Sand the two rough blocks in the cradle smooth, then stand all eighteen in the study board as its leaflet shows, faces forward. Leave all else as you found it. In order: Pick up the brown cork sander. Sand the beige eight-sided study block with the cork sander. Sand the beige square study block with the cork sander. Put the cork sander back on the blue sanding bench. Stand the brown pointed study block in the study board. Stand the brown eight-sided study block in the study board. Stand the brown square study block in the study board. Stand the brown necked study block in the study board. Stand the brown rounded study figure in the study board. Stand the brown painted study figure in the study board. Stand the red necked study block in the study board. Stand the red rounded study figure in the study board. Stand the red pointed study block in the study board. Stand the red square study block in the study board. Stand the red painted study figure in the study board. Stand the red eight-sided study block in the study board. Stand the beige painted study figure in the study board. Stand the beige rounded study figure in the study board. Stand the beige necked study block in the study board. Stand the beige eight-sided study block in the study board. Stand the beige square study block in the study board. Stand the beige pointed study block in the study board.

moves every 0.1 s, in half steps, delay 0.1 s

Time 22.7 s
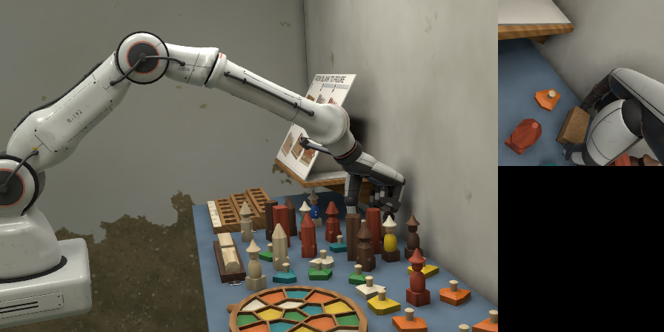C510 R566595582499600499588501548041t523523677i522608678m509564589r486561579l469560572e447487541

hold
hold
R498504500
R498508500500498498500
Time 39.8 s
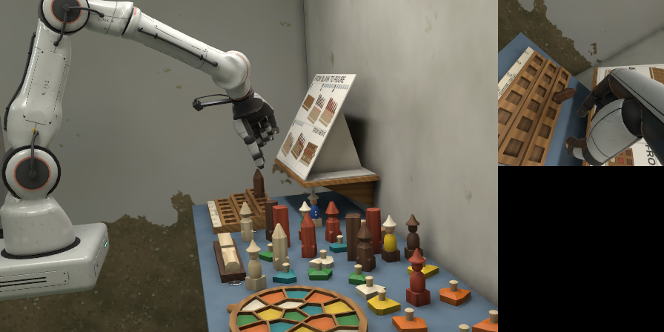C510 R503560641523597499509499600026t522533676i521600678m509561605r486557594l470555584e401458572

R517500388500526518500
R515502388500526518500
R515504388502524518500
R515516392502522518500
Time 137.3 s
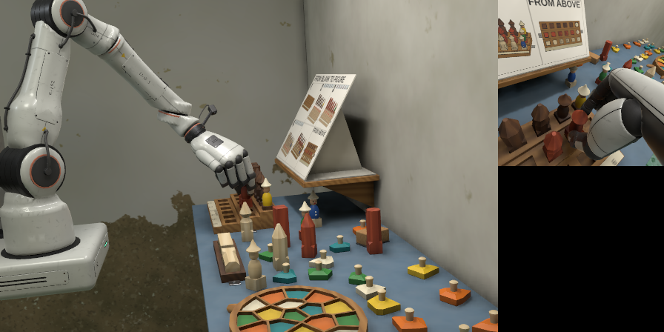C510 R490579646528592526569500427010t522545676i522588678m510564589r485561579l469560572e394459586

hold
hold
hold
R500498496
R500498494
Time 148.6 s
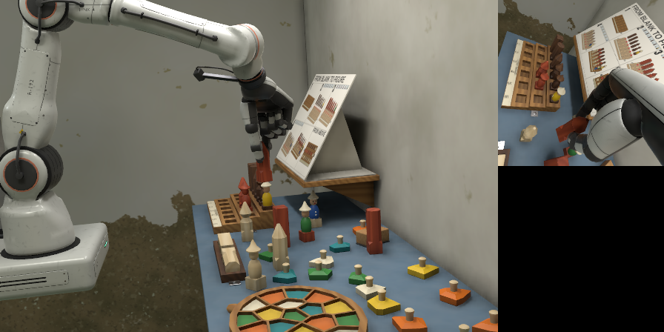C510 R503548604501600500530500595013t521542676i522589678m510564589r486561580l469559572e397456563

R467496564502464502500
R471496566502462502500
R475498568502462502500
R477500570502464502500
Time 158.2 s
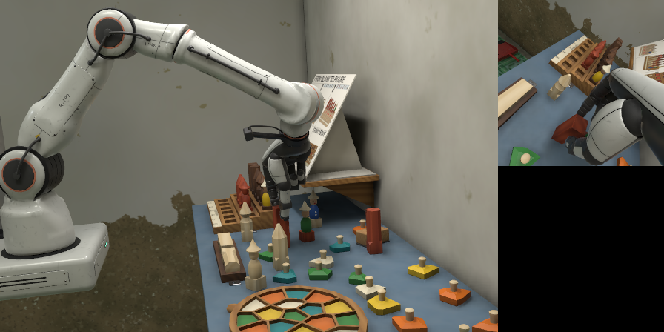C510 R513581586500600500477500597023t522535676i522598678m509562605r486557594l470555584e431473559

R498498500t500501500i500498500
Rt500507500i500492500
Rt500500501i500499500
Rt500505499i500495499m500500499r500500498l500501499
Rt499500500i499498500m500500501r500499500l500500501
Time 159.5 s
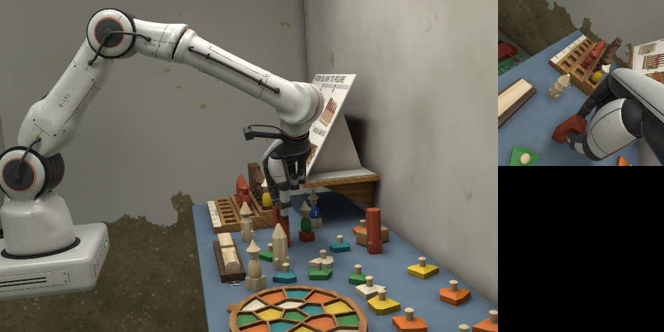C510 R513581586500600500477500597011t522543676i522589678m509561602r486557591l470555582e431473559

Rt502520494i503481494m500500495r500500496l501501496
Rm500500495r500500496
Rm500500496r500501496l500501497
Rm500500496r500501496l500501497
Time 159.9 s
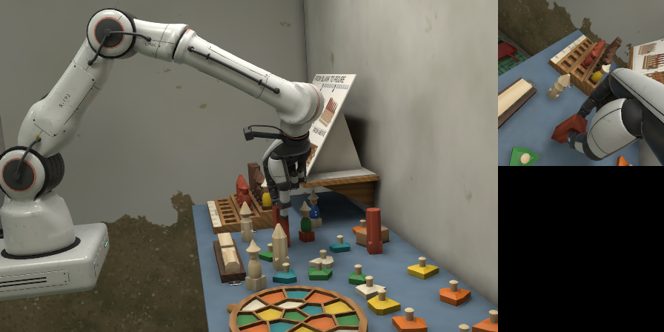C510 R513581586500600500477500597010t522544676i522589678m509561597r486557586l470557578e431473559

R498494500m500500496r500501496l500501497
R496472502
R496444506m500501496r499501497l500501497
R494418518
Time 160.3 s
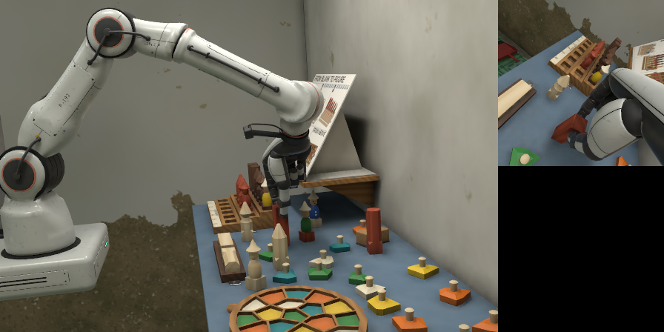C510 R513577587500600500477500597010t522544676i522589678m510562593r486558583l470558575e429471559

R488408532
R485410550500502500500m500502498r500502498l500501499
R481420566
R477434578500502502500
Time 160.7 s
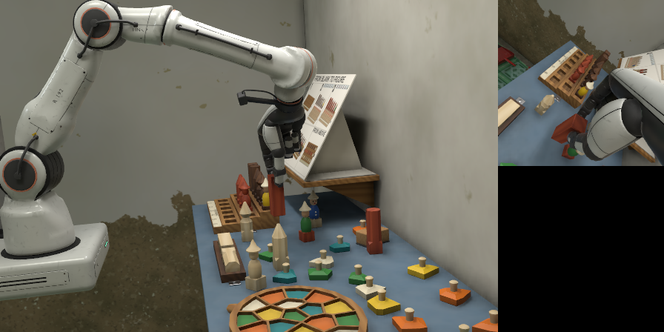C510 R510556598501600500477500597012t522544676i522589678m510564589r486559580l469559573e421466563

R475444588500504502500r499502499
R473454594500504500500
R471462596502504500500
R471472598502504500500
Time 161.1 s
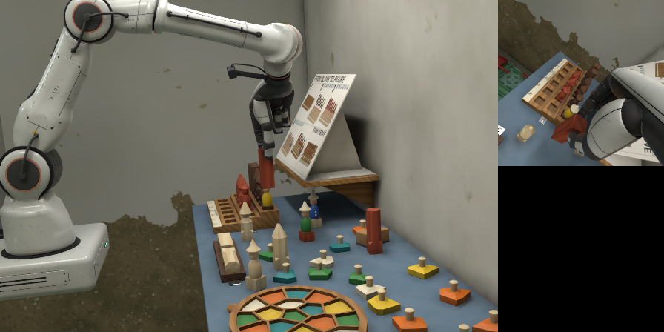C510 R504546618500600499480501598012t522544676i522589678m510564589r485561579l469559572e415463569

R471478600502504498500
R471484602502504498500
R471486600504504500500
R471490602504504500500
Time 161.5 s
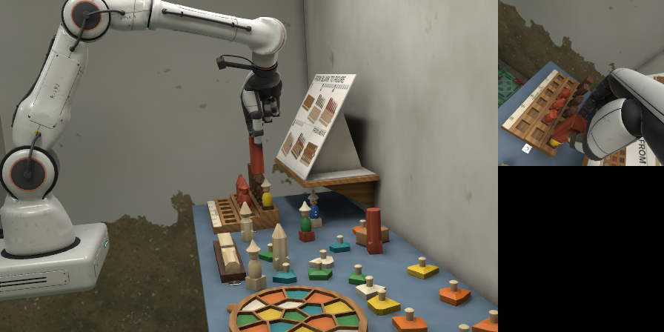C510 R498542641500600499483501599012t522544676i522589678m510564589r485561579l469559572e413463575

R471494602504504498500
R469496602504504498500
R471500600504504498500
R473506600504504498500
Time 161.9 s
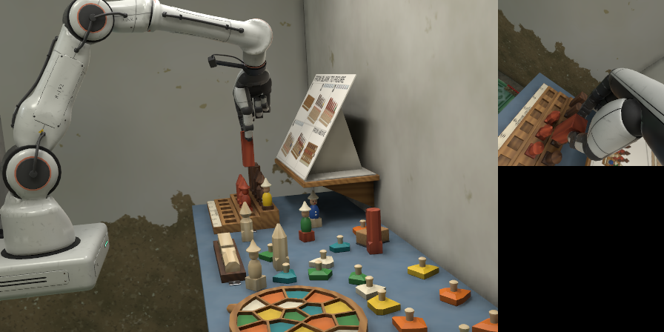C510 R492542664500600499486501599012t522544676i522589678m510564589r485561579l469559572e412464582

R471512602502506498500
R473522598
R473532596504504498500
R477550584
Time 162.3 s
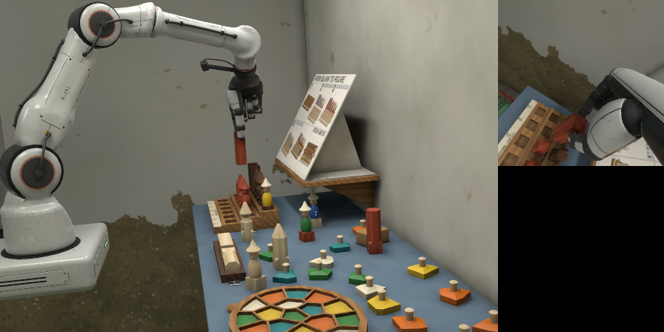C510 R487546684500600498489502599012t522544676i522589678m510564589r485561579l469559572e414468591

R479566572504504498500
R487580548
R492584524
R498566506
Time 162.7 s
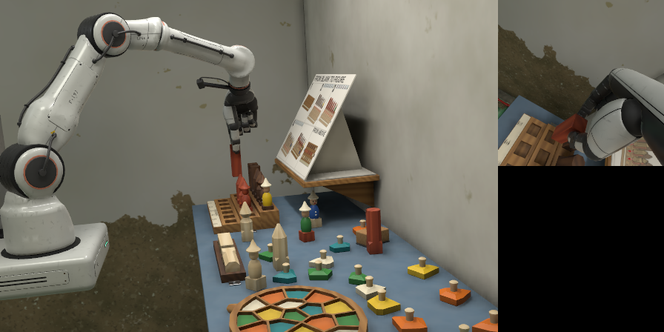C510 R483563698500600499491501600012t522544676i522589678m510564589r485561579l469559572e417473598

R500542498
R500518496
hold
hold
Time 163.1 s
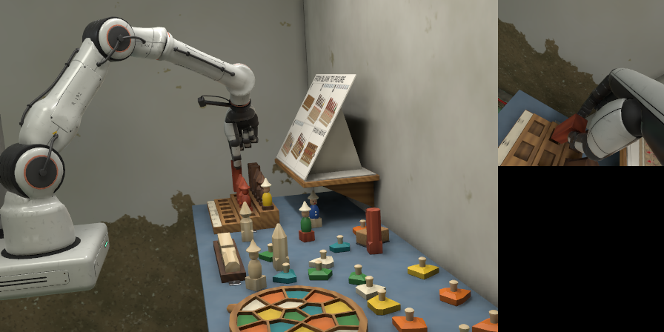C510 R483569698500600500491500600012t522544676i522589678m510564589r485561579l469559572e418474599

hold
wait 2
R500498496
hold
hold
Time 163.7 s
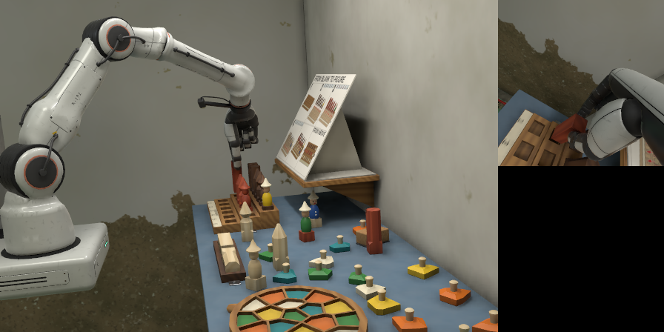C510 R483569698501600500491500600012t522544676i522589678m510564589r485561579l469559572e418474599

hold
R498502498
R496508498
R496510498
R498508498
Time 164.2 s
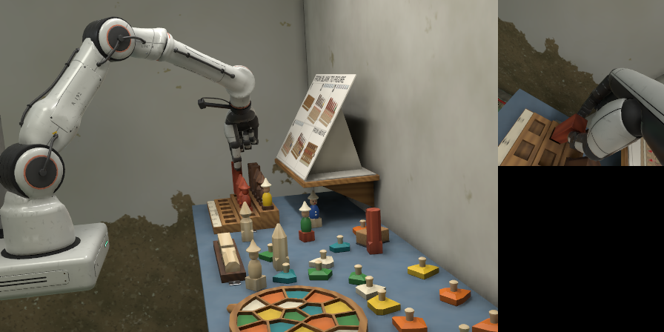C510 R483571698500600500491500600012t522544676i522589678m510564589r485561579l469559572e418474599

R500508498
R498510498
R498512498
R498510498
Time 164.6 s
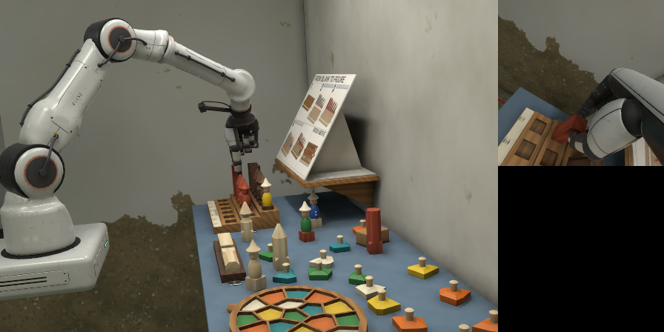C510 R483573698500600500491500600012t522544676i522589678m510564589r485561579l469559572e418474600

R498508498
R498504498
R498502498
hold
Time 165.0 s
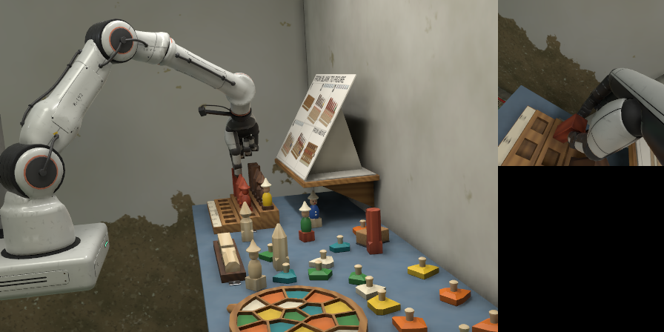C510 R483575698500600500491500600012t522544676i522589678m510564589r485561579l469559572e419475600

hold
Rt502514496i502486496
Rt501505499i501495499
Rt500499500i500501500
Rt500499500i500501500
Rt500498500i500502500
Rt500498500i500502500
Rt500494500i500506500m500499502r500499502l500499502
Rt500494500m500500503l500500504
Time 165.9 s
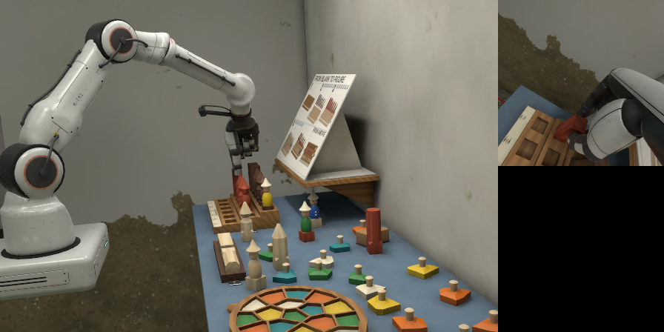C510 R483575698501600500491500600018t522540676i522593678m510564589r485561580l469559573e419475600

Rm500497510r500497508l500498505
Ri500502500m499497511r500498505l502497508
R500492496t500499500m499498511r501496506
R500472494i499501500m500499505r501497505l501500504
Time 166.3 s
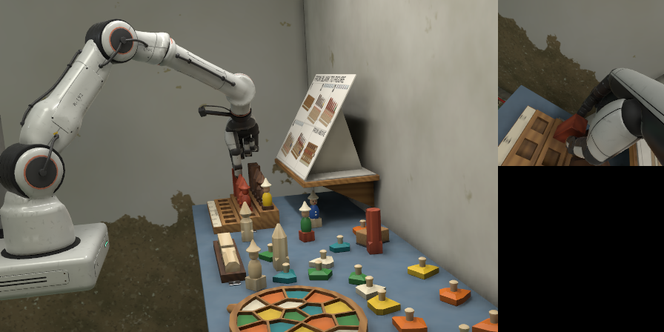C510 R483575698500600500491500600023t521535676i522598678m509561601r486557587l469556581e419475600

R504448486500502502500m500500503r500498504l500500503
R514432464500504502500m500501503r500500503
R525430440500508504500r500501502
R533440420500512506500r500501502l501499501
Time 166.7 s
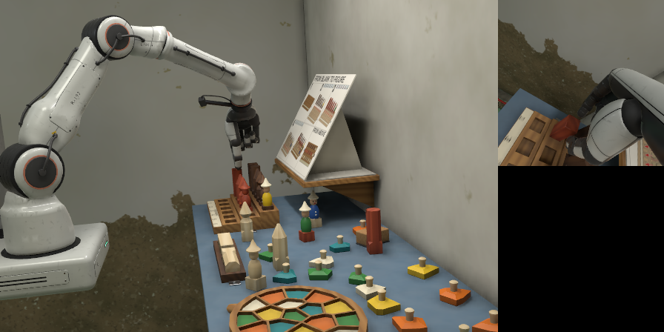C510 R485564693500600500493500600024t521535676i521599678m509561604r486555591l469556584e416471594

R539458408500514506500
R543474401498516506500r500501502
R543484399498516506500
R541492400498514506500
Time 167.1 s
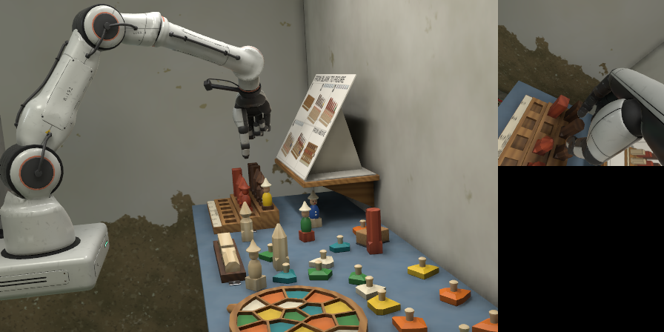C510 R494556673496600501505499600024t521535676i521599678m509561605r486556593l470555584e415466585

R543494399498514506500
R543496399498516506500
R545500397500516506500
R543500397500514506500
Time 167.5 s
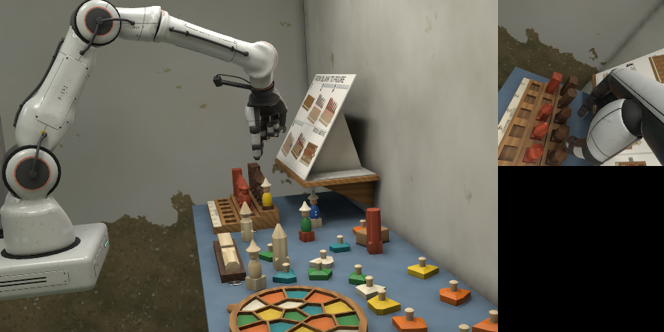C510 R504555652492600502516499599024t521535676i521599678m509561605r486557594l470555584e416465577

R543500397498514506500
R543498399498516504500
R543498399500516504500
R543500397500514506500
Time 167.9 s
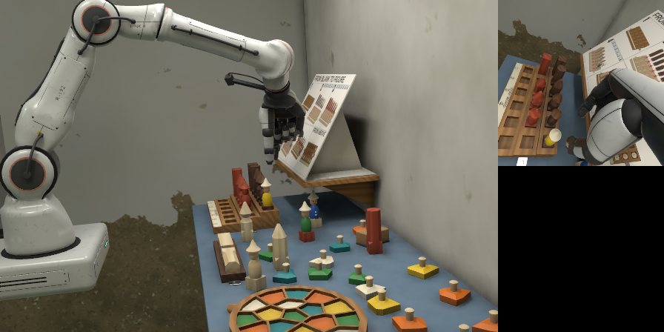C510 R514555627488599505529499596024t521535676i521599678m509561605r486557594l470555584e419466570

R543504397500514506500
R541512402500516504500
R539522404500516504500
R537538414500512504500
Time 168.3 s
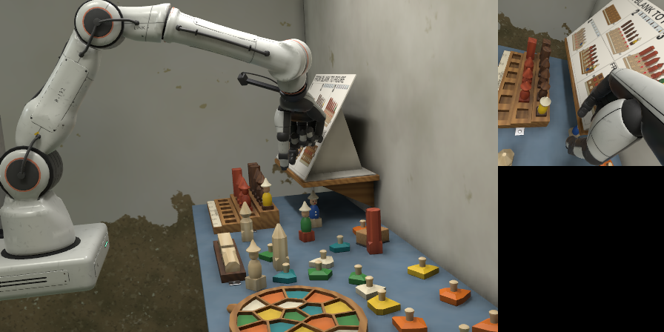C510 R524558606484598508540499592024t521535676i521599678m509561605r486557594l470555584e425469563

R531554428500510504500
R517556456
R506546480498504500500
R500524496
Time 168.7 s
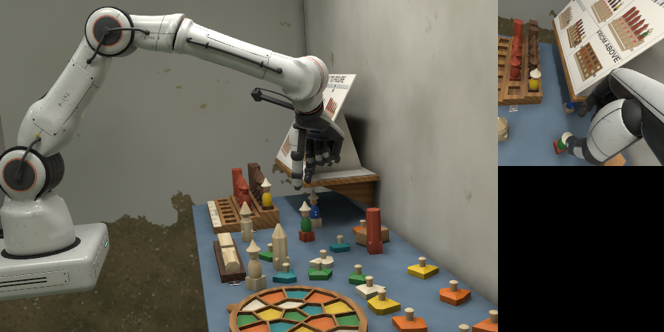C510 R528568595482598509544499590024t521535676i521599678m509561605r486557594l470555584e431473560

R498506500
hold
hold
hold
